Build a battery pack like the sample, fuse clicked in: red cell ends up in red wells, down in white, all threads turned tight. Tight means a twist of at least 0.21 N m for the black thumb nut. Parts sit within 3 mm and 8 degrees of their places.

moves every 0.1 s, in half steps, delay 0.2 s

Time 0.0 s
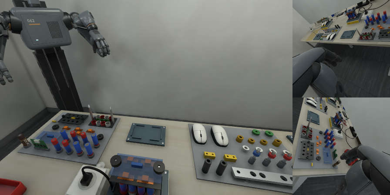C531 R348550381500600501571500429096t517487622i529606624m506607625r482607621e273561431 L420546471500600499430500572096t517513622i529394623m506393625r482393621e400561554

hold
L506504506
L524516526505502499500
L551532559516506496500e487504548
L574546594523510493500e477504573
L583552618526512492500e473498591
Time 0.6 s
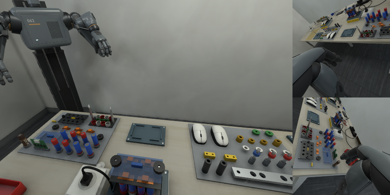C531 R347551380500600501570501429096t517487622i529606624m506607625r482607621e273561432 L425550477502600505432497573096t517513622i529394623m506393625r482393621e398561559

L576546625528512491500e473490591
L559532608524510491500e476488574
L537518571516508493500e483490548
L515508533509504496500
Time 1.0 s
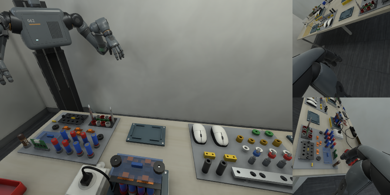C531 R348550381500600501571500429096t517487622i529606624m506607625r482607621e273561431 L441559503508597523438487577096t517513622i529394623m506393625r482393621e392560578

hold
hold
hold
hold
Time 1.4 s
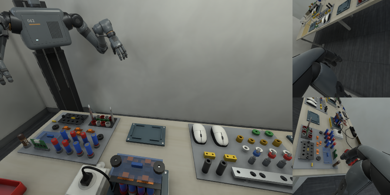C531 R348551381500600501571501429096t517487622i529606624m506607625r482607621e273561431 L443560508510596527439485578096t517513622i529394623m506393625r482393621e391559581

B503500503
B510500509
B519500517
B527501525
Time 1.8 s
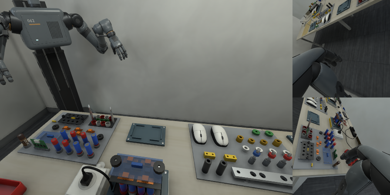C531 R349550380500600500571500430096t517487622i529606624m506607625r482607621e275561430 L444560508510596527438485577096t517513622i529394623m506393625r482393621e392559580

L505504499 B535501531
R504502500 B543501536
R504500500 B549502541
B554502548
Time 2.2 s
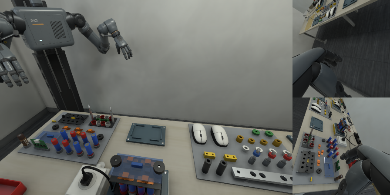C531 R373550374500600501577500436096t517487622i529606624m506607625r482607621e295561418 L456560510508596528432485571096t517513622i529394623m506393625r482393621e398559578

B559503551
B564503553
L502500501 B566504556
L502500501 B568504558
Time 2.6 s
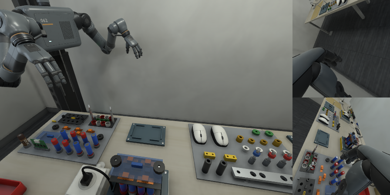C531 R416550370500600501586500449096t517487622i529606624m506607625r482607621e331561400 L476560517503596529421485560096t517513622i529394623m506393625r482393621e408559575

B570504559
B570504558
B568504557
B566504555
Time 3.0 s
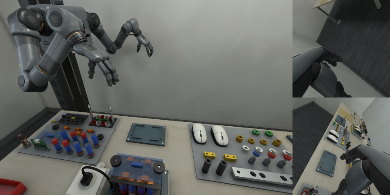C531 R466550373500600501594501466096t517487622i529606624m506607625r482607621e377561387 L498560529498596529412485544096t517513622i529394623m506393625r482393621e420559573

R498498503 B563503552
B558503548
B553503545
B548503541
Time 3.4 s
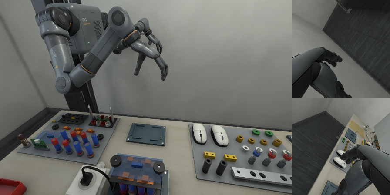C531 R510551383499600501598501481096t517487622i529606623m506607625r482607621e420561383 L517560542493596528406485529096t517513622i529394623m506393625r482393621e432559573

R497498501 B541502533
B534501526
B526501520
R495498497 L497498498 B518501515
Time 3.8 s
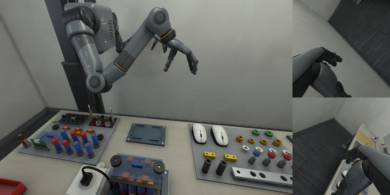C531 R539551395499600500600501492096t517487622i529606623m506607625r482607621e449561384 L528561553490596527403485519096t517513622i529394623m506393625r482393621e440559574

R495498497 B509501508
B504501502
B508501499
R497498501 L498498499 B517501495
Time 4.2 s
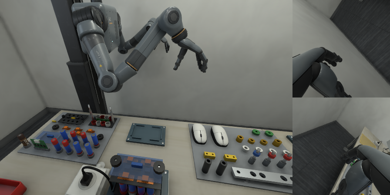C531 R545551397499600500600501495096t517487622i529606623m506607625r482607621e456561385 L531560556489596527403485516096t517513622i529394623m506393625r482393621e443559574

B527501489
B535500482
B543500477
R500502496 L502500497 B550499474
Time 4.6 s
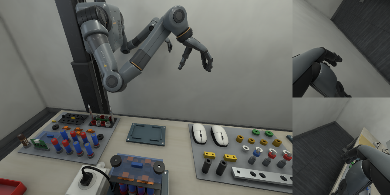C531 R555550395500600500600500494096t517487622i529606623m506607625r482607621e465561384 L542560554490596527403485518096t517513622i529394623m506393625r482393621e455559573

R499500497 B556499472
B561498470
R503502499 B565498470
B568497470
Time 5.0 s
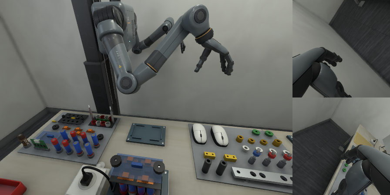C531 R572550384500600500599500487096t517487622i529606623m506607625r482607621e483561379 L571560543492596528404485524096t517513622i529394623m506393625r482393621e486559569

B569497470
B568497471
L498498499 B567497473
B564497476
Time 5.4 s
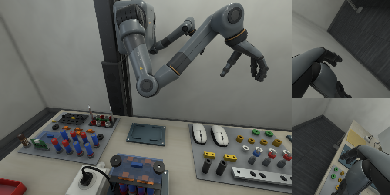C531 R594551368500600501598501478096t517487622i529606623m506607625r482607621e504561371 L607560527494596528407485532096t517513622i529394623m506393625r482393621e524559560

B561497478
B555498481
B549498484
L496498502 B542498486
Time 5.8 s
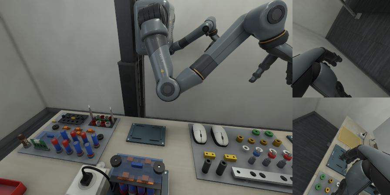C531 R613551353499600501596501471096t517487622i529606623m506607625r482607621e523561363 L637560510496596529409485539096t517513622i529394623m506393625r482393621e556559550

B534498489
B526499493
B517499497
R498496503 B507499499
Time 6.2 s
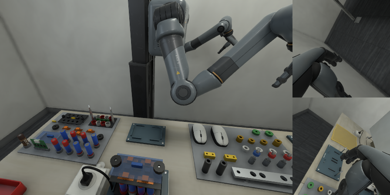C531 R623551344499600501594501467096t517487622i529606623m506607625r482607621e534561357 L654560500497596529411484543096t517513622i529394623m506393625r482393621e575559543

B501499497
B499499490
B498499480
R499502497 B497499471
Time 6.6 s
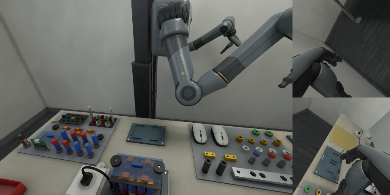C531 R624550343500600501594500467096t517487622i529606623m506607625r482607621e535561356 L655560499498596529411485543096t517513622i529394623m506393625r482393621e577559542

L500500496 B496499464
B496499458
B495499452
R498500499 L500500500 B495499446
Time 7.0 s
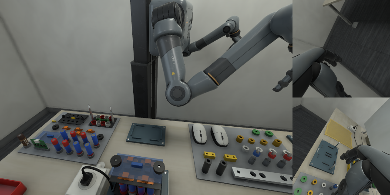C531 R611550334500600501590501457096t517487622i529606623m506607625r482607621e524561356 L658560486500596529416485552096t517513622i529394623m506393625r482393621e584559537

B494499440
B493499434
R498500499 B492499429
L498498499 B492500424
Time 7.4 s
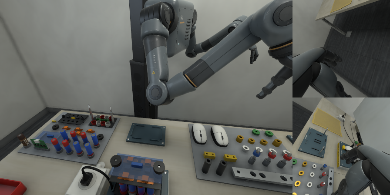C531 R587551321500600501582501443096t517487622i529606623m506607625r482607621e504561359 L659560463505596528426485566096t517513622i529394623m506393625r482393621e595559526

B492500420
R498500499 B491500417
B491500415
B491500413
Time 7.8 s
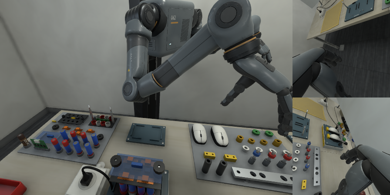C531 R551551312500600501567501426096t517487622i529606623m506607625r482607621e480561367 L654560433512596526443485581096t517513622i529394623m506393625r482393621e606559509

B490500412
L500500500 B490500413
B491500413
B491500414
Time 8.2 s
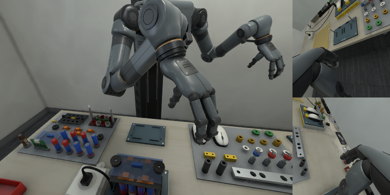C531 R511551311500600501546501411096t517487622i529606623m506607625r482607621e456561382 L641560403518596523465485592096t517513622i529394623m506393625r482393621e614559488

B491500417
B491500420
B491499424
B492499429
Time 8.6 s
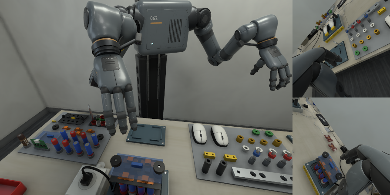C531 R474551320500600501523501403096t517487622i529606623m506607625r482607621e437561402 L622560377523596518488485598096t517513622i529394623m506393625r482393621e616559467

B493499433
B493499439
R501500498 B493499446
L502500501 B494499452
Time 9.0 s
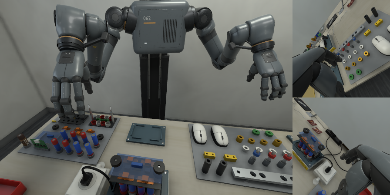C531 R446551333501600501504501400096t517487622i529606623m506607625r482607621e426561421 L603560361526596513507485599096t517513622i529394623m506393625r482393621e614559450

B495499459
R503500499 L502500501 B496499468
B497499476
B498499484
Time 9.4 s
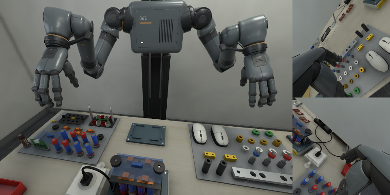C531 R430551344501600500492500400096t517487622i529606623m506607625r482607621e421561434 L589560353527596510520485597096t517513622i529394623m506393625r482393621e611559440

R503498499 L503500502 B499499493
hold
R501500498
hold
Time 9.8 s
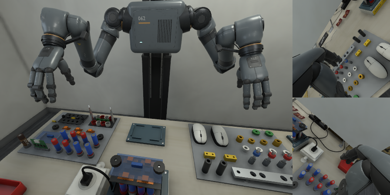C531 R426550347501600500488500401096t517487622i529606623m506607625r482607621e420561437 L585560351528596509523485596096t517513622i529394623m506393625r482393621e610559437

R500500500
hold
hold
hold
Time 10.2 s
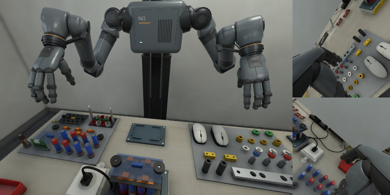C531 R427550347501600500489500401096t517487622i529606623m506607625r482607621e420561436 L586560351528596509522485596096t517513622i529394623m506393625r482393621e610559437

B500500500
Rr500498500
Rr502475501
Rr505445485
Rr505440460
Rr502460446
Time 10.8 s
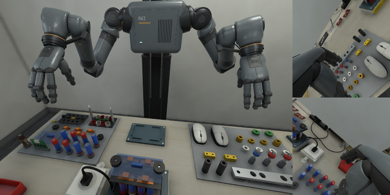C531 R427550347501600500489500401096t517487622i529606623m506607625r483592622e420561436 L586560351528596509522485596096t517513622i529394623m506393625r482393621e610559438

Rr501485463
hold
Rr500500495
R502504504t500503501i500497501m500497500
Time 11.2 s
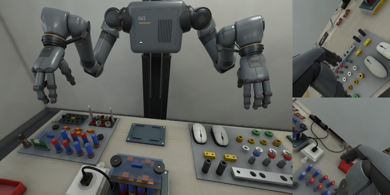C531 R427550347501600500489500401096t517487622i529606623m506607625r487540571e420561436 L586560351528596509522485596096t517513622i529394623m506393625r482393621e610559438

R512522519t500508502i499492501m500491500
R520542536500502500500t500512502i499489501m500488500r500500499
R528556550500504500500i499494500m500495500
R535566558500504500500t500505500i500496500m500495500
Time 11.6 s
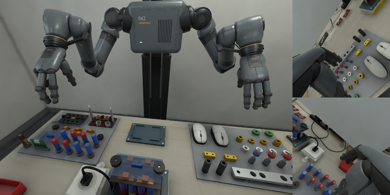C531 R428554349501600500488500401092t517492623i528600625m506601625r487540567e421564442 L586560351528596509522485596096t517513622i529394623m506393625r482393621e610559438

R537570562502504501500t500502500
R534568560502504501500t500513501i499492501m500491500r500500498
R532564555t500503500i500498500m500498500r500500499
R530558551501502498500t500513500i500494500m500494500r500500498
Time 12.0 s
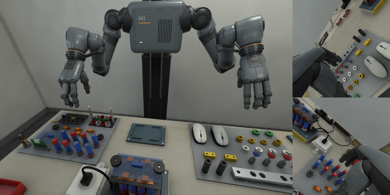C531 R435568362500600501485501401078t517500624i528594625m506595625r487540567e427568462 L586560351528596509522485596096t517513622i529394623m506393625r482393621e610559437

R523546539501502498500t500493499i500504499m500503500r500500501
R516534528502502501500
R508518514
hold
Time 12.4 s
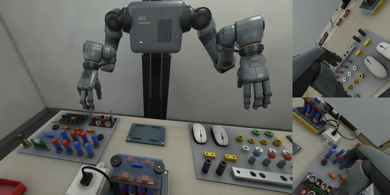C531 R441579372500600501483501401069t517506624i528591625m506591625r487540566e431568476 L586560351528596509522485596096t517513622i529394623m506393625r482393621e610559437

hold
R500504500
R502522501
R503546499498500499500
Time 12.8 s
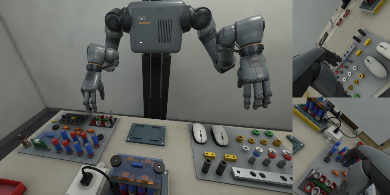C531 R442581374500600501483501401078t517500624i528594624m506594625r487540567e431568477 L586560351528596509522485596096t517513622i529394623m506393625r482393621e610559438

R501566498
R500576500
R500574500
R499568502
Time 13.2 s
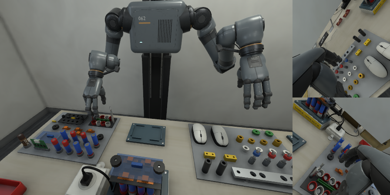C531 R442592373501600501483501401078t517500624i528594624m506594625r487540567e433567483 L586560351528596509522485596096t517513622i529394623m506393625r482393621e610559438

R501554503
R500538500
R500520500
hold
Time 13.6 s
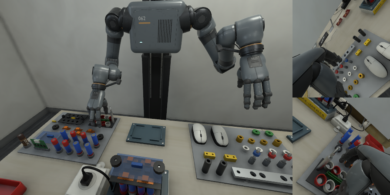C531 R442605374500600501483501401078t517500624i528594624m506594625r487540567e435567485 L586560351528596509522485596096t517513622i529394623m506393625r482393621e610559438

R500500500
hold
Rt500502500i500496500m500497500
Rt500504500i499494500m500495500
Rt500504500i499494500
Rt500504500i499494500m500495500
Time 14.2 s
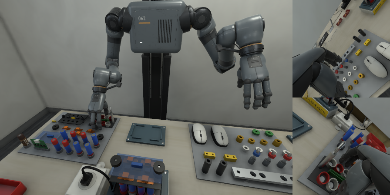C531 R442607374500600501483501401076t517500624i528592624m506592625r487540567e435567485 L586560351528596509522485596096t517513622i529394623m506393625r482393621e610559438

Rt500504500i499494500m500495500
Rt500504500i499494500m500495500
Rt500504500i499494500m500495500
Rt500499500i500499500m500495500
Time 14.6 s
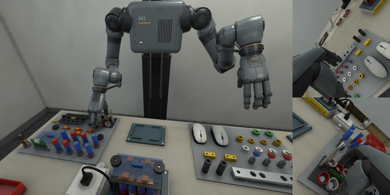C531 R442607374501600501483501401064t517505624i527584624m506586625r487540567e435567485 L586560351528596509522485596096t517513622i529394623m506393625r482393621e610559438

Rm500495500
Rt500501500i500499500m500499500
Rt500511500i500495500m500497499r500500499
Rt501521499i499491499m500493498r500500497
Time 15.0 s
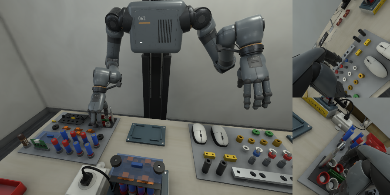C531 R442607374501600501483501401062t517504624i527582624m506581625r487540567e435567485 L586560351528596509522485596096t517513622i529394623m506393625r482393621e610559438

Rt501526498i499488499m500489498
Rm500489498r500500497
Rt502525497i499486499m500487498r500500497
Rt503525497r500500497
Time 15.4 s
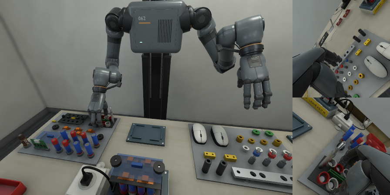C531 R442607374501600501483501401056t516509624i527581624m506581624r487540564e435567485 L586560351528596509522485596096t517513622i529394623m506393625r482393621e610559438

Rr500500497
R503498499m500488497r500500497
R508482498501502498500
R519468492i499487498r500501498
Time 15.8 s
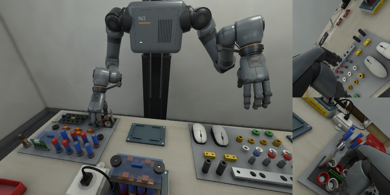C531 R442607374500600501483501401055t516509624i527580625m506580625r487540560e435567485 L586560351528596509522485596096t517513622i529394623m506393625r482393621e610559438

R546472481500500500500
R574486470
R589494465r500501498
R593496462
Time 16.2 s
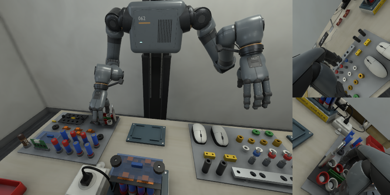C531 R450602371501600501482501402055t517508624i527580625m506580624r487541558e439570480 L586560351528596509522485596096t517513622i529394623m506393625r482393621e610559438

R593498462e530516443
R592498464e508510437
R592498464e494506429
R589498465e497502424
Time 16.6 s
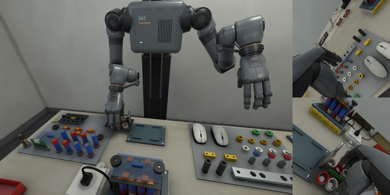C531 R470601363501600501482501402055t517508624i527580625m506579624r487542556e445573467 L586560351528596509522485596096t517513622i529394623m506393625r482393621e610559437

R583498466e499498425
R577496469e496494425
R558500477500498500500e495492439
R540504484e502494462
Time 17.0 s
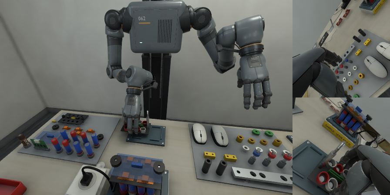C531 R489601356500600501483501402055t517508624i527580625m506579624r487542556e444573450 L586560351528596509522485596096t517513622i529394623m506393625r482393621e610559437

R519502492
hold
hold
R500500500
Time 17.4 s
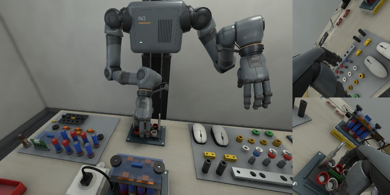C531 R497601353500600501483501401055t517508624i527580625m506579624r487542556e445572445 L586560351528596509522485596096t517513622i529394623m506393625r482393621e610559438

hold
R502502501
R502504501500498500500
R501508503500496500500
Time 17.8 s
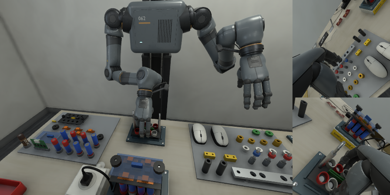C531 R497602353501600501483501401055t517508624i527580625m506579624r487542556e445572445 L586560351528596509522485596096t517513622i529394623m506393625r482393621e610559438

R499510502
R500510500
R500510500
R500510500
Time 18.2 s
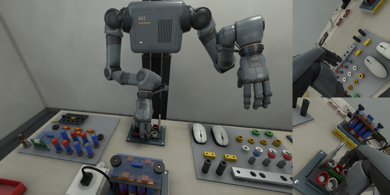C531 R497604353500600501485501401055t517508624i527580625m506579624r487542556e444572446 L586560351528596509522485596096t517513622i529394623m506393625r482393621e610559438

R500510500
R500508500
hold
R500500500
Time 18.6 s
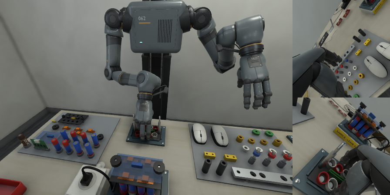C531 R497606353501600501485501401055t517508624i527579625m506579624r487542556e444572446 L586560351528596509522485596096t517513622i529394623m506393625r482393621e610559438

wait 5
Rt503524497m500490498r500501500
Rt501512499i500494499m500495499
Rt500499500i500501500m500500501r500499500
Rm500501500r500499500
Rt500499500i500502500m500502500
Rt500499500i500503500m500502499
Rt500499500m500502500
Rt500499500i500503500
Rm500501500
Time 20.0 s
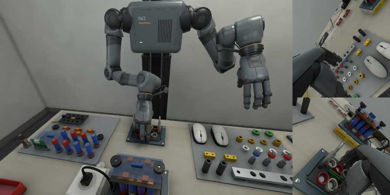C531 R497606353501600501485501401061t516505624i527582625m506582624r487542556e444572446 L586560351528596509522485596096t517513622i529394623m506393625r482393621e610559438

R500490500t500499500i500503500
R500472500
R500472500t500501500i500503500m500503500r500500502
R500486500t500503500r500499505
Ri500501500r500499508
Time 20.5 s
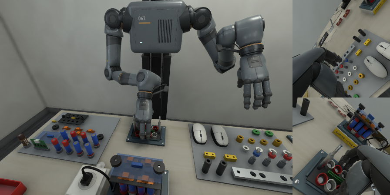C531 R497602353501600501485501401063t516504624i527585625m506583624r487542556e445572445 L586560351528596509522485596096t517513622i529394623m506393625r482393621e610559438

Rr500498506
Ri500499500m500499500r500500506
R500482500t500506500i499494500m500494500
R500452500t500511500i499488500m500488500e492494479
